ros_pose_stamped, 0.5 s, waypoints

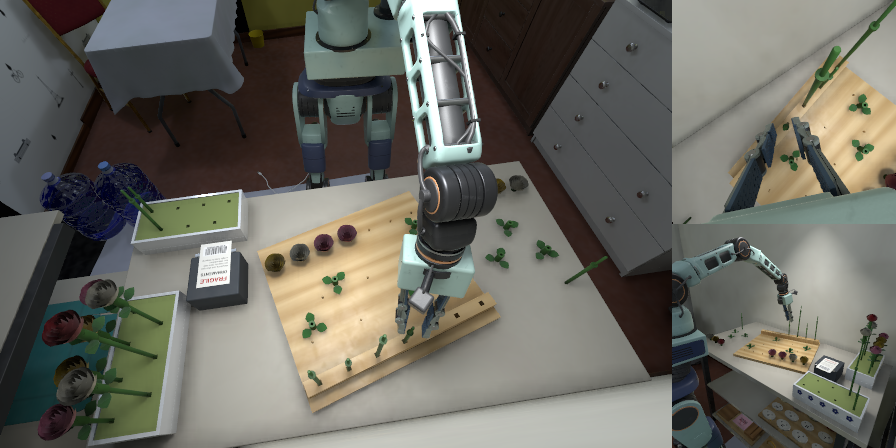R 762 98 956, 30 -6 -95, -21 -98 0, 30. Base. Camera 904 -18 1524, -53 -3 -85, 2 100 -5
pose: {position: {x: 0.7622, y: 0.0980, z: 0.9563}, orientation: {x: 0.982, y: -0.103, z: 0.155, w: 0.016}}
gripper: {position: 0.0300}
base: {forward: 0.0000, left: 0.0000, turn_left: 0.000}

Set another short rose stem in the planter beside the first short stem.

pose: {position: {x: 0.7628, y: 0.0981, z: 0.9312}, orientation: {x: 0.982, y: -0.103, z: 0.156, w: 0.016}}
base: {forward: -0.0001, left: -0.0001, turn_left: 0.000}
